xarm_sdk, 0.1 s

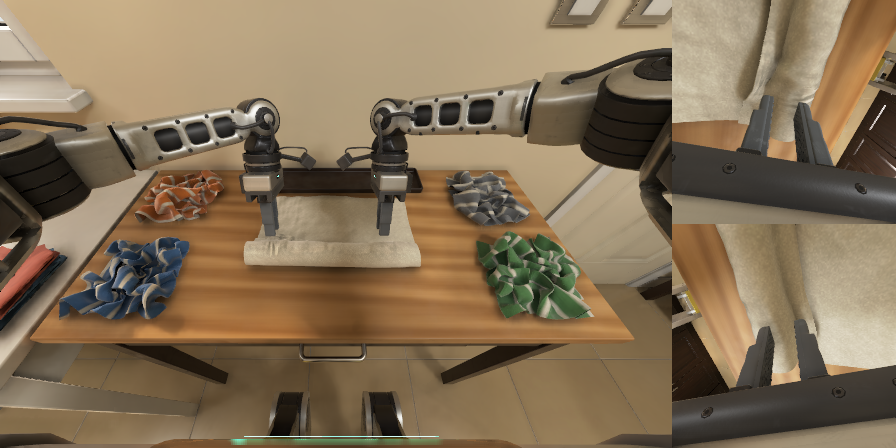R 436 -99 867, -43 0 -90, 90 1 -43, 22. L 434 135 868, -44 -1 -90, -90 -2 44, 22. Base. Head 0 50. Camera 117 0 1252, 65 0 -76, 0 -100 0
right.set_servo_cartesian([436.4, -99.0, 867.2, -154.4, -0.1, 90.4])
right.set_gripper_position(167)
left.set_servo_cartesian([433.8, 135.2, 868.3, 154.1, -0.2, -88.9])
left.set_gripper_position(169)
base.move(0.0, 0.0, 0.0)
head.move(0.0, 49.7)

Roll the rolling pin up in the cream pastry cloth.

right.set_servo_cartesian([440.0, -98.9, 874.9, -154.4, -0.1, 90.4])
left.set_servo_cartesian([438.0, 135.3, 876.9, 154.1, -0.1, -88.9])
head.move(0.1, 49.6)
